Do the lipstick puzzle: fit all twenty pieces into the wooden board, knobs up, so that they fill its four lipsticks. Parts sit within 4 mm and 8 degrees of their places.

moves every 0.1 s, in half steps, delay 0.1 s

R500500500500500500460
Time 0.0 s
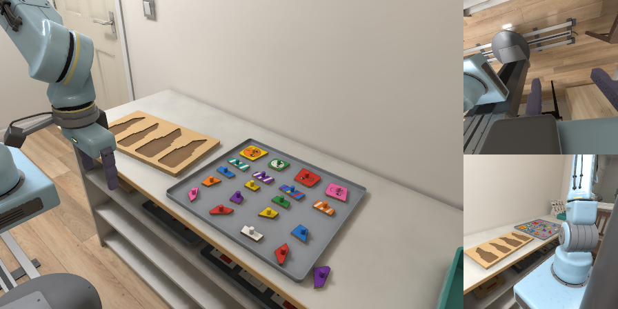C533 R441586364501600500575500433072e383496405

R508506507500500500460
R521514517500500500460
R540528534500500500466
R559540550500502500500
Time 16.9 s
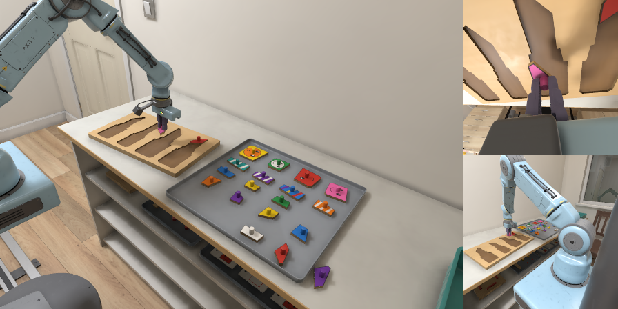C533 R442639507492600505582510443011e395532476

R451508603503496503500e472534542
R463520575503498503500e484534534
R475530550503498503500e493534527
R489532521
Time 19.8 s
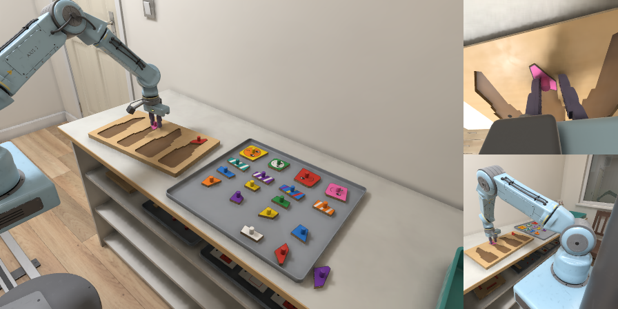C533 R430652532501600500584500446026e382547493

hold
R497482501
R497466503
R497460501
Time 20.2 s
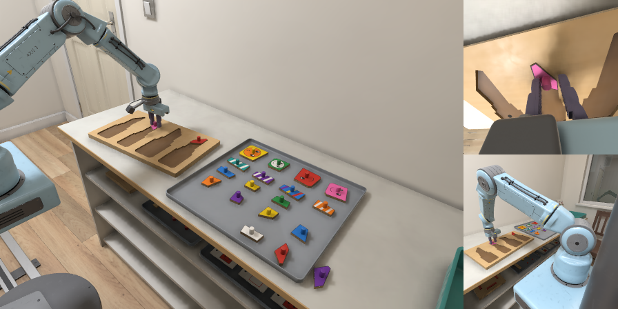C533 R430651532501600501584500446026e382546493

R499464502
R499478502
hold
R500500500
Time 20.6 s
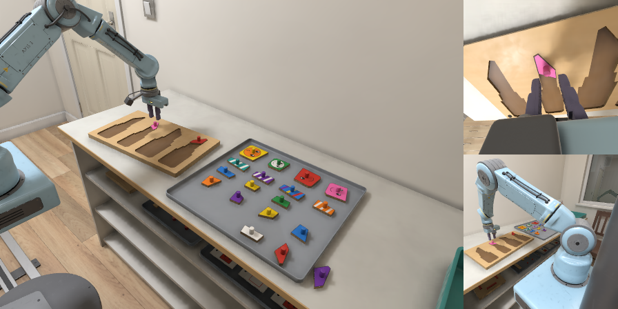C533 R429643532501600501584500446026e380542491

hold
hold
B500495500
B500487500
B500478500
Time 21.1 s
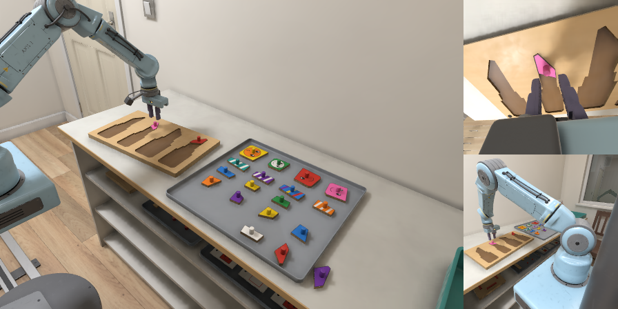C533 R430643532501600500584500446026e381542491

B500469500
B501461500
B501454499
B500447499
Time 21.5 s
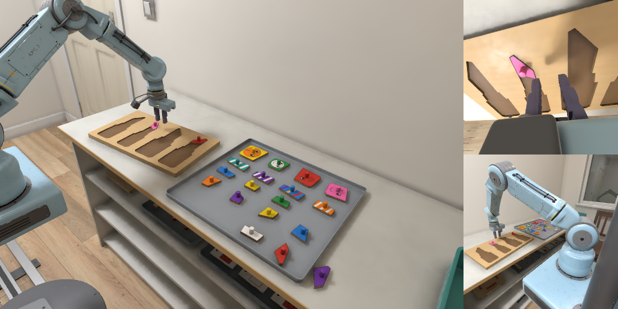C533 R439643524501600501584500446026e390542483

B500442500
B501438500
B501435499
B501434499
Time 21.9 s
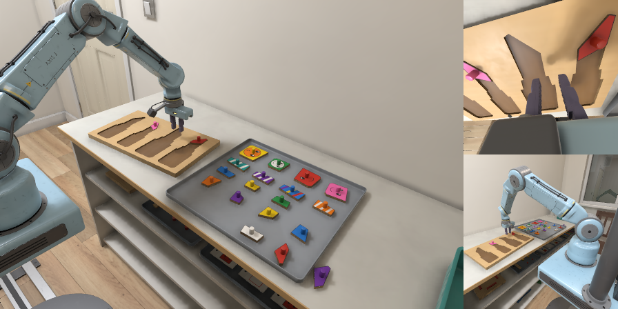C533 R458643507501600501584500445026e409542466

B501433500
B500434500
B501435499
B501440499
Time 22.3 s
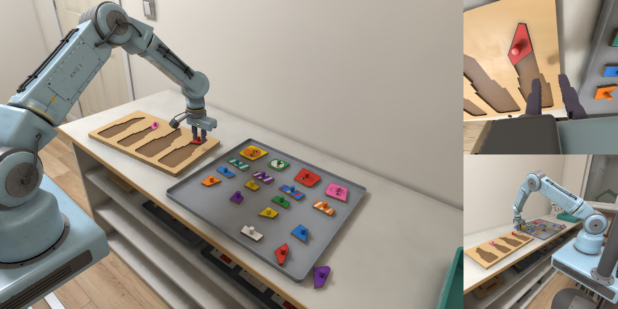C533 R481643488501600501584500445026e431542447

B500444500
B501450500
B501456500
B500464500
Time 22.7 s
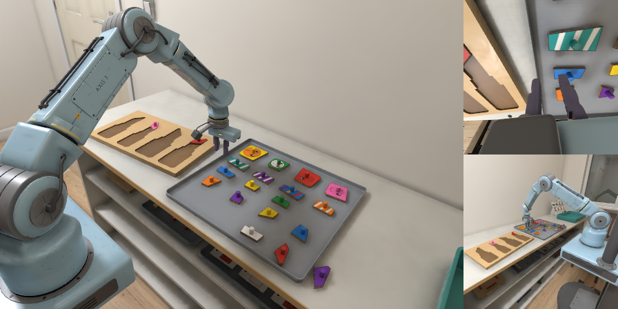C533 R500643471501600501584500445026e450542431

B501471500
B501480499
B500489499
hold
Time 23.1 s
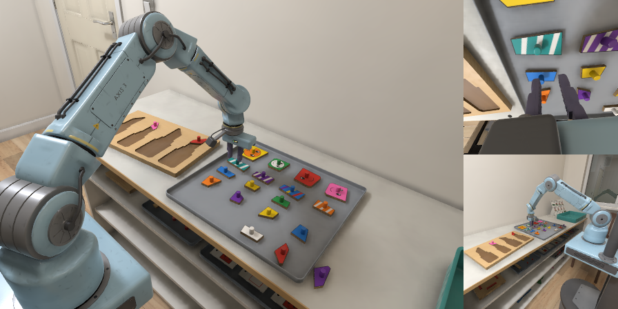C533 R510644463500600501584500445026e460542422

hold
hold
hold
hold
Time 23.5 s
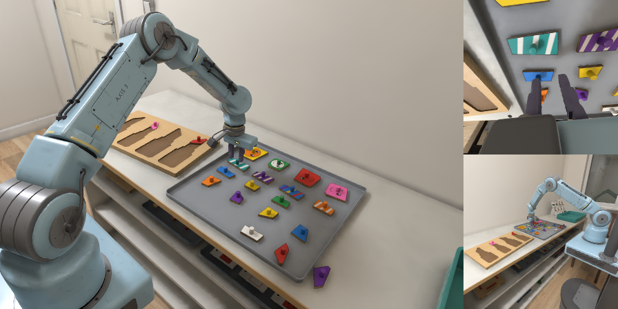C533 R510643462501600501584500445026e461542422

R519500495495480502500
R545500490490456504500
R578502484484436507500
R599502479483424506500
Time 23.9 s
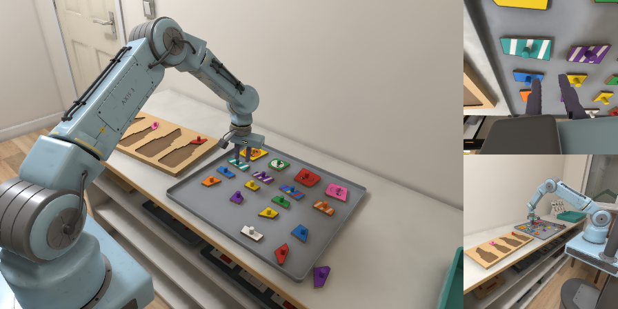C533 R517643461499600495594499465026e466544421

R619500477480418503500
R628500476478416500500
R632500478480416496500
R630502477481416493500
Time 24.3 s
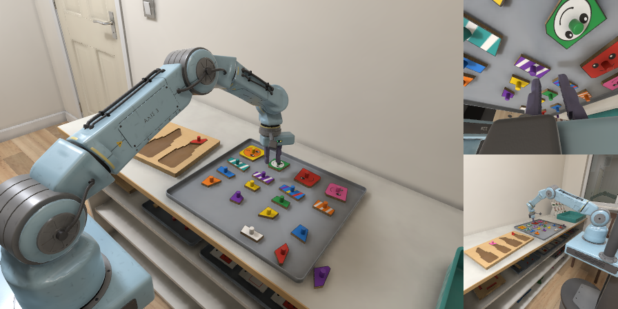C533 R543643456505598480597500526026e483557418

R618502481483416489500
R603506485486418488500
R572512492487430488500
R546518497492446488500
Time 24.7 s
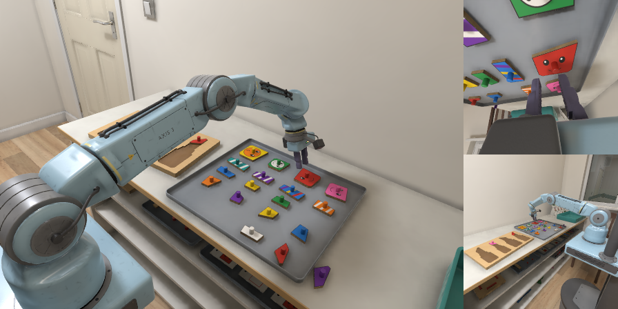C533 R568644452526594478564500577026e494570414

R519514501497470492500
R506504500
R499500502500498500500
hold
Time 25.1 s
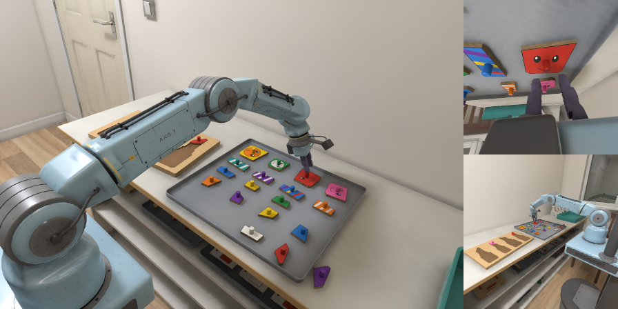C533 R572646451534592481549500587026e496571413

R500500500
R500502500
R502510501
R504520500
R504526500
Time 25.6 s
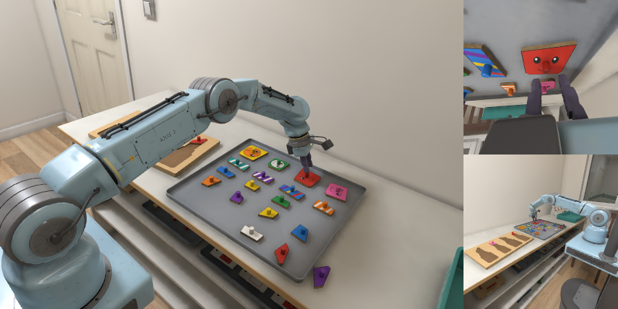C533 R572647452534592481548500588026e496572413

R502526501502500501495
R501522503
R503514503
R503506503
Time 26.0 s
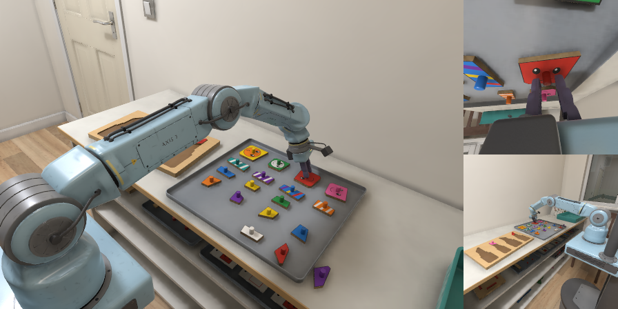C533 R572652452534592481548500588021e497576413

hold
hold
R500500500500500500479
hold
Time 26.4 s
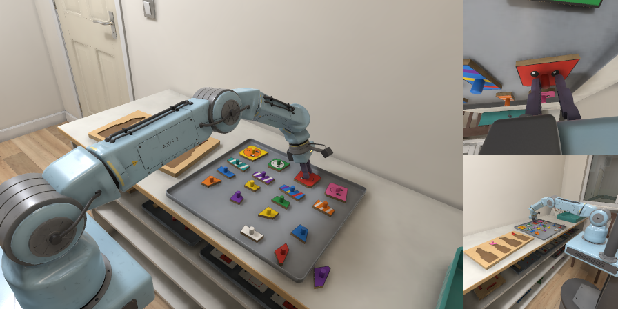C533 R573653452534592481548500588021e497577413

hold
hold
hold
hold
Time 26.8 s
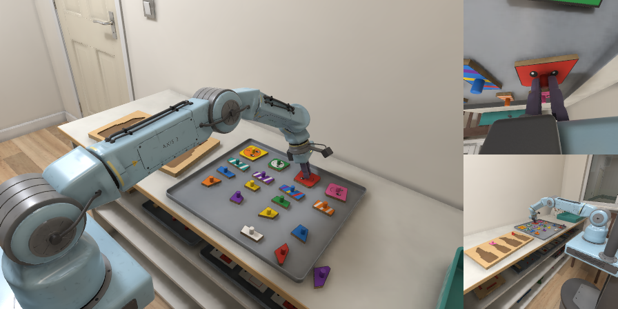C533 R573653452534592481548500588011e497577413

hold
hold
R499476502
R495452502498502499500
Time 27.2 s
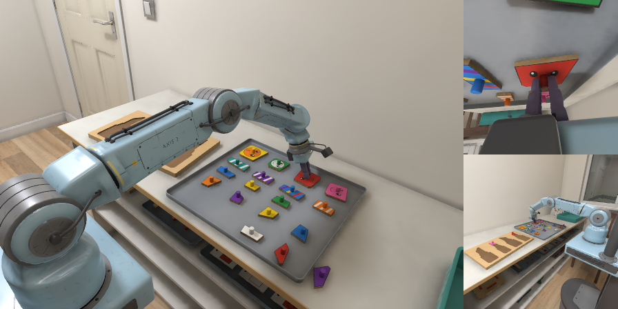C533 R573653452534592481548500588011e497577413

R475436503499512497500
R448440507501522498500e454438523
R410456514501534498500e435436534
R380478519498542499500e422446540
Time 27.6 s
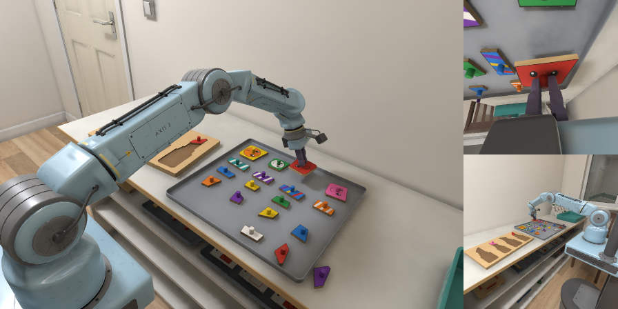C533 R565640453533592478558499581011e492567415

R369492520498544499500
R364498521499546497500
R364500521499546497500
R364500521499546497500
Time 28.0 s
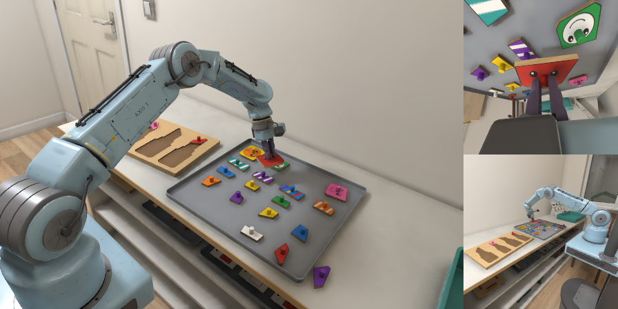C533 R537639458525591468582498558011e474556423

R364500521499546497500
R364500523499544497500
R363502525501544498500
R365502523501544498500e424494517
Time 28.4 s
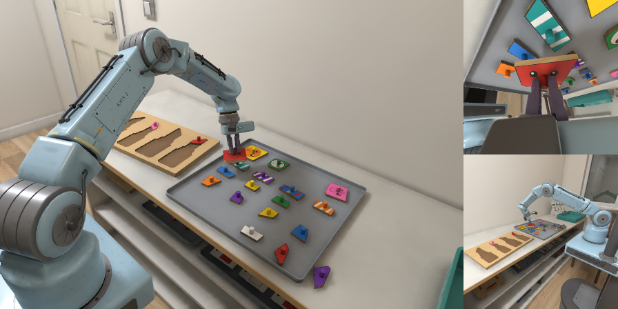C533 R507638463515591461596496528011e457551428

R364502523501546498500
R364500523501546498500
R368500522501544498500
R371504521501544498500
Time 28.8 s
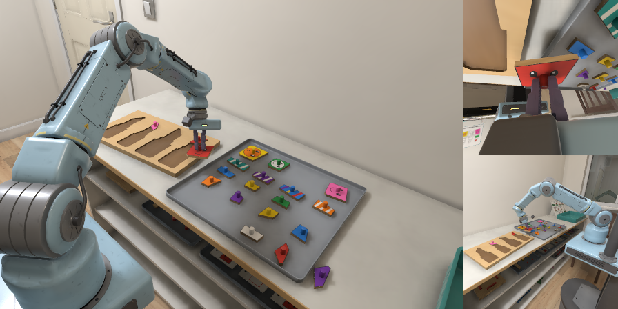C533 R478639468502591460600495493011e441549431

R390516521500538500500
R419526515500528500500
R458536509500516500500e474524511
R486536503
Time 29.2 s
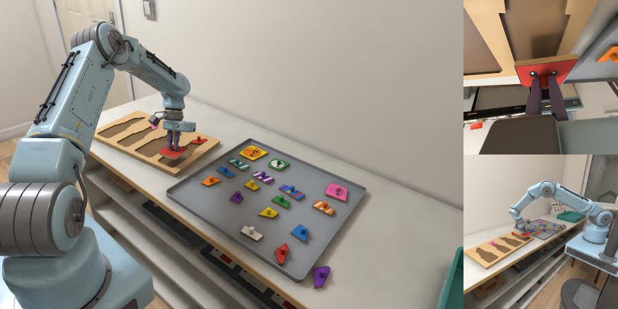C533 R457643471493591460595494469011e430550432

R500522500
hold
R500500500
hold
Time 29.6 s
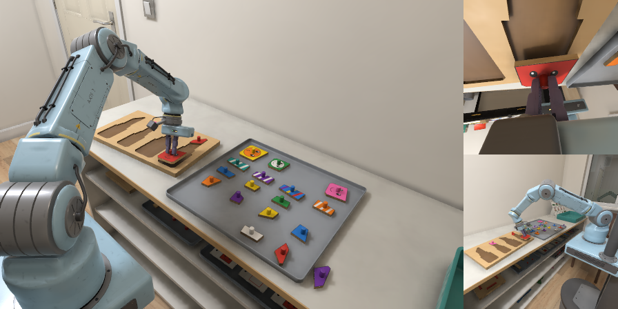C533 R456646472492591460594494468011e428553433

hold
hold
R502502501
R502506501502498501500
R501510503
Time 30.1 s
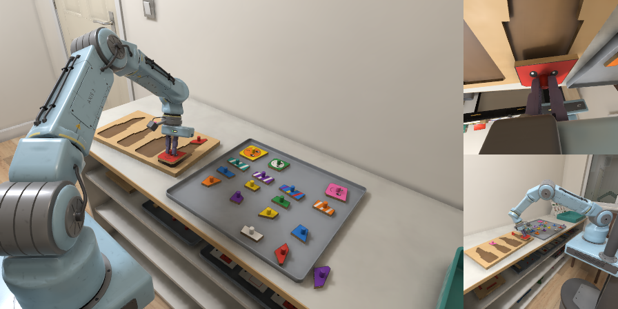C533 R456647472493591460595494468011e428554433

R499510502
R500512500
R500508500
R497504501
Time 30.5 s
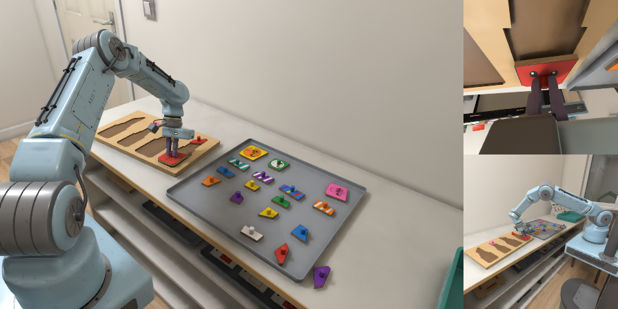C533 R456649472492592461595494469011e429555434

R497504501503500503500
R498508499505500509500
R499510497505500509500
R499506497504500506500
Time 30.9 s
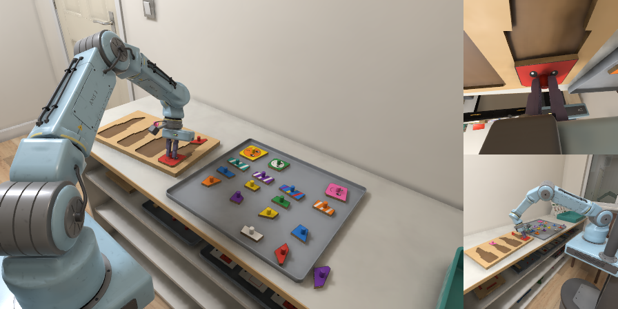C533 R456650472490592463595498469011e430555434

hold
hold
R496502500500500500515
hold
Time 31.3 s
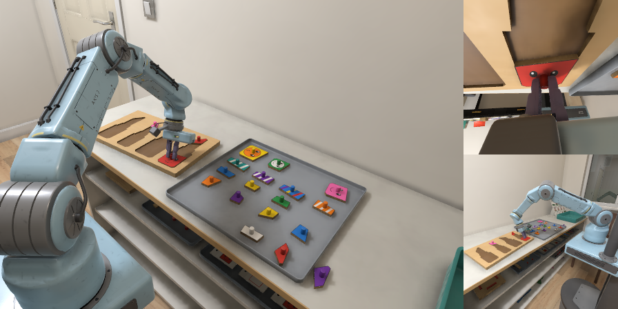C533 R456651472488593464595501469011e431554434

R496502500
hold
hold
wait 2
R497472501
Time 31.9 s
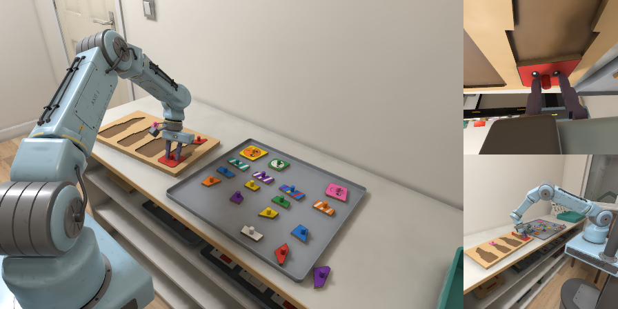C533 R455651472487593464595501469026e431554434

R502448501500498500500
R532442489503484499500
R573458473504466500500
R604476460509448499500
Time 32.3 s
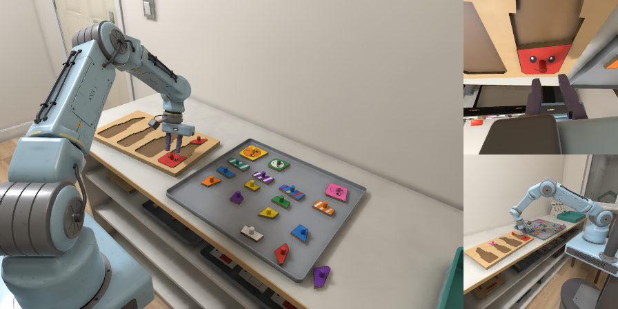C533 R458643471490593465596501473026e431548431

R621492456513438501500e551464475
R628498455513432501500
R629500453513432501500
R627500452514432503500
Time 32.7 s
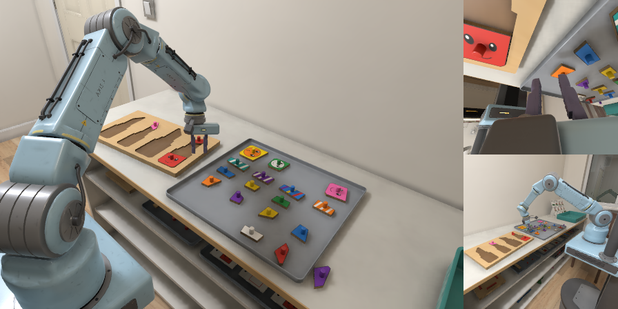C533 R483640462504596471598501518026e443540426

R629500453513432505500
R626500454510432506500
R624500455510432508500
R626502454509432510500
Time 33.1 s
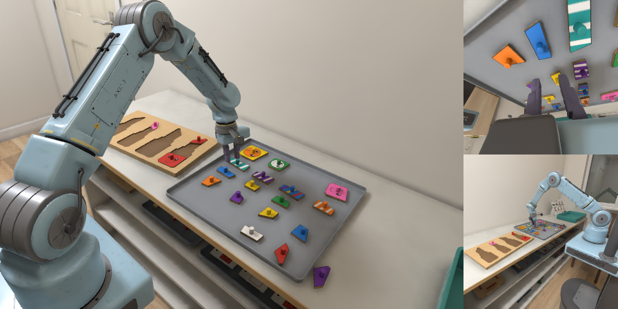C533 R511640451512598484577501564026e463535416

R626502454509432510500e609510432
R622502454506434511500
R620502454504432512500
R610510458504432512500
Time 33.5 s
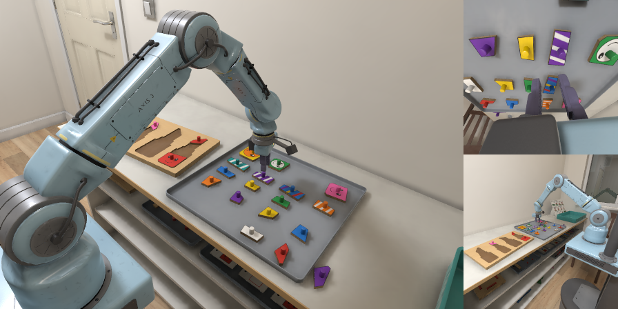C533 R538640441510599496536501593026e488537402

R590522465504434512500
R557532477502442512500
R527534487499456508500
R508522497499476504500
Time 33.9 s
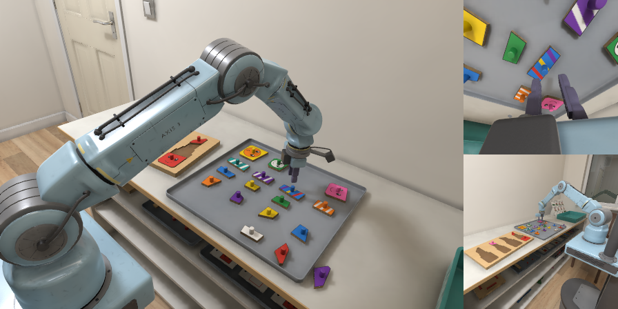C533 R557644434502600500488500599026e506548389

hold
hold
hold
hold
R499512502
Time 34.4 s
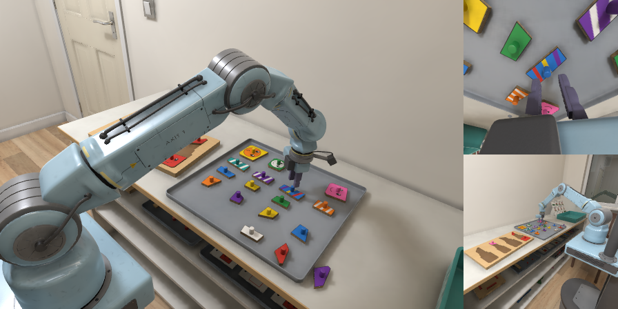C533 R558647433500600500478500598026e508551389

R499524504
R499530502
R498526499500498500495
R499520502
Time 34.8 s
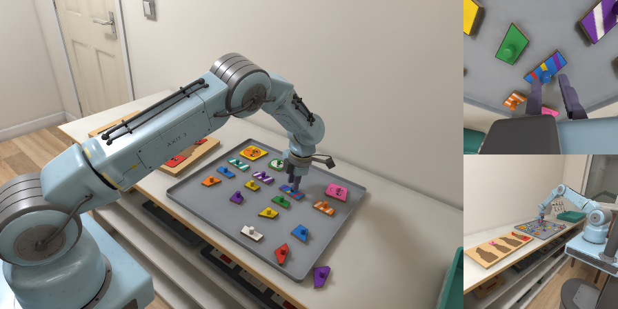C533 R558651434500600499478500598026e509554389

R500514506
hold
R499502502
R500500500500500500479
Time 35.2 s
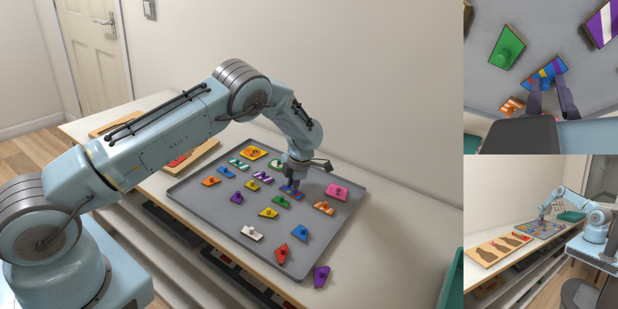C533 R558654434500600500477500597021e509556390

hold
hold
hold
hold
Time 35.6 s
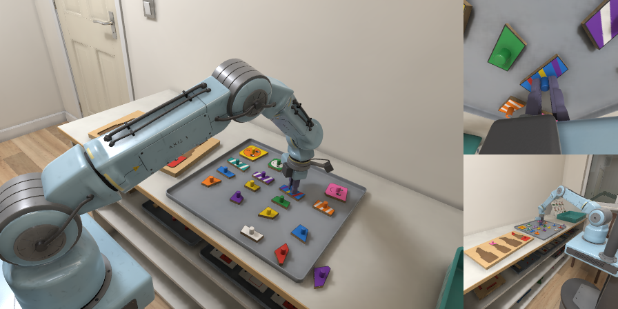C533 R558654434500600500477500597012e509556390

hold
hold
hold
R500476500
R497452501500504500500
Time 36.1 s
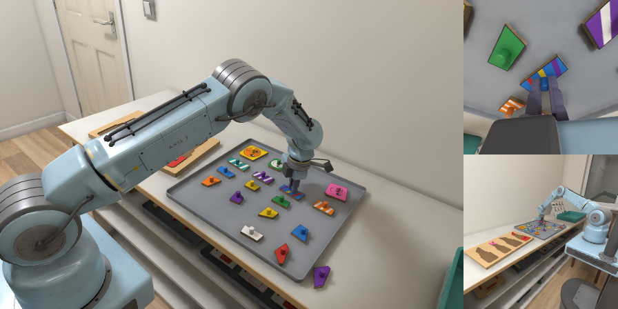C533 R558654434500600500477500597011e509556390

R486440507500522500500
R470444516500542500500
R440454532500562500500
R416468542498576499500
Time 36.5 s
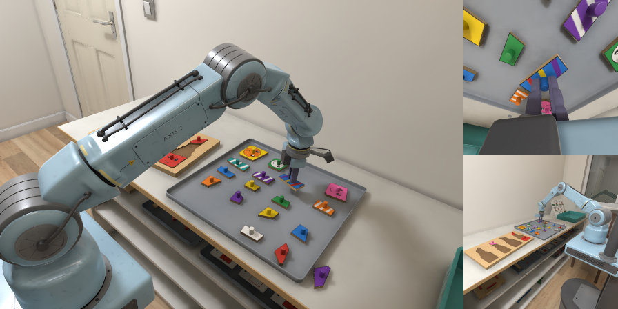C533 R555643436500600500493500600011e505548390

R404486550498582499500
R402496551498584499500
R400500550498584499500
R400500550501582498500
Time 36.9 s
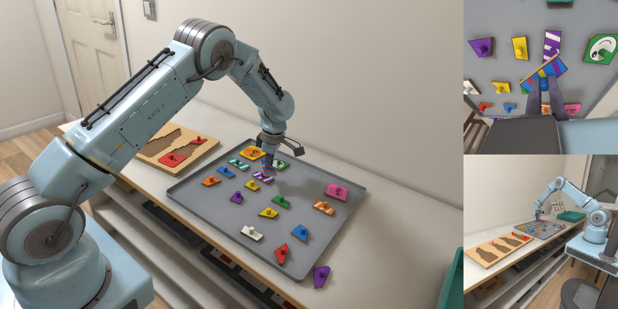C533 R535639446500600499551501586011e490539400

R402500551501582498500
R402498551499584497500
R399500552499584497500
R400500550501584498500e401498548
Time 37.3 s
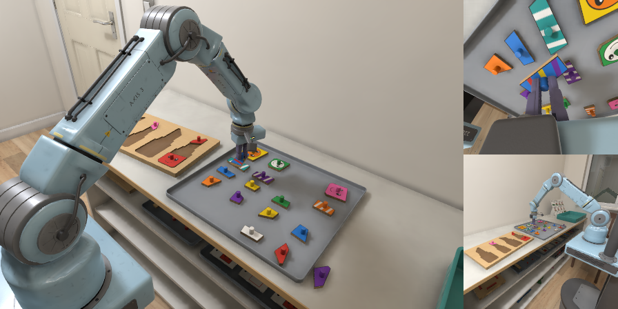C533 R514639457500600500592500540011e473535411

R403500549501582498500
R402500551500582496500
R402500551500582496500
R402500551501582496500
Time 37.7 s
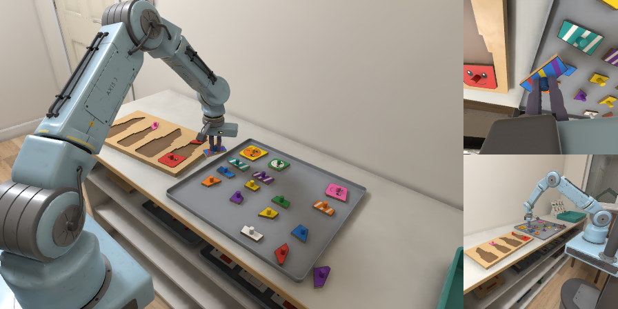C533 R492639468502600499598498478011e451536421

R406500551501582496500
R408504547501582496500
R425516537501570496500
R446528526501554496500
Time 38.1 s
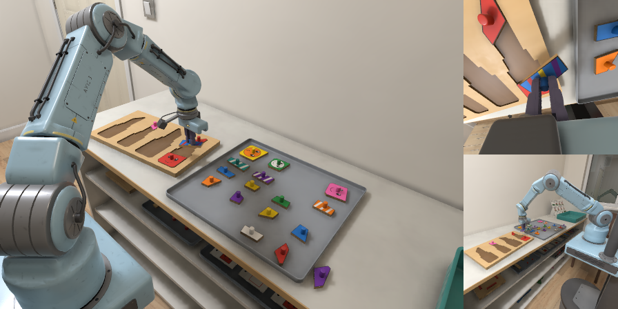C533 R471639479504600498567496425011e429541427

R474534516501530498500
R491536505
R503522499
R501506498
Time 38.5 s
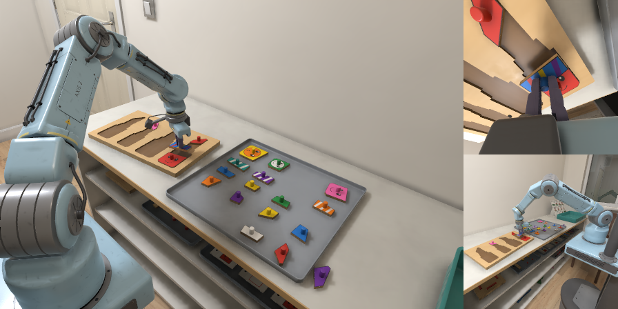C533 R463646483505600498545496411011e422548430

R500500500
hold
R500502500
R498504499
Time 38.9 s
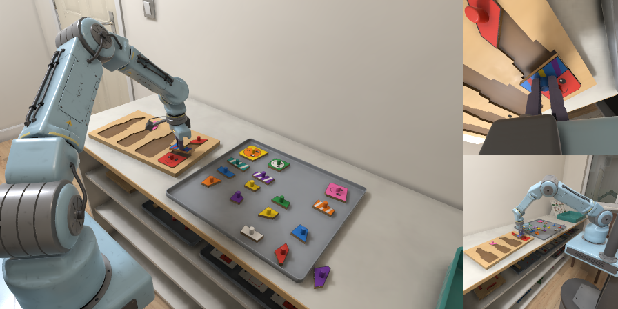C533 R464647483505600498546496411011e422548431

R497508501498502499500
R499512502
R499510502
R500508500
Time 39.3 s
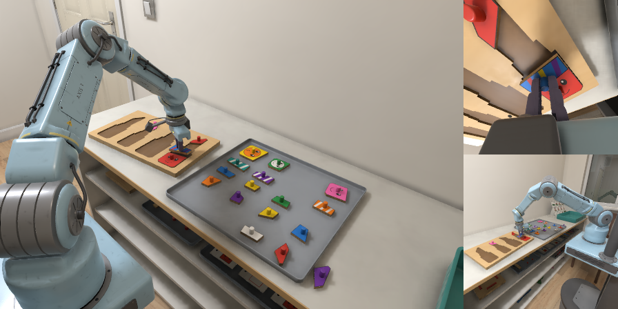C533 R463649483505600497545495411011e422550431

R501504498
R501504496
R499504497
R498504499
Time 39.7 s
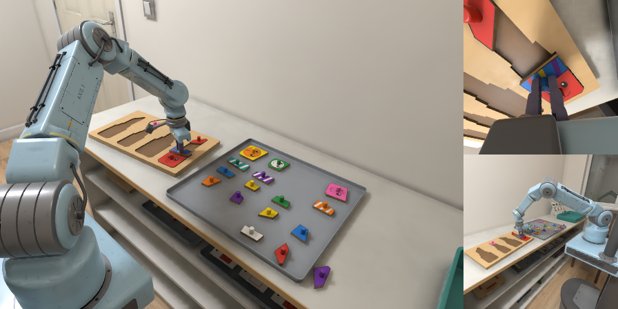C533 R463650483505600497545495411011e422550432

R497504501
R499504502499500502500
R499506502502500505500
R500510500507500509500
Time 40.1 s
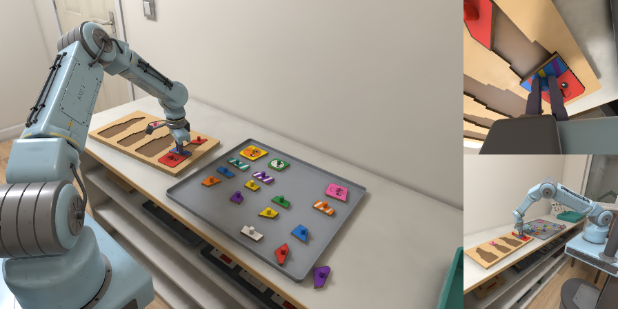C533 R463651483505600497545495411011e422551432

R499508497507500509500e513496499
Re504498500
hold
hold
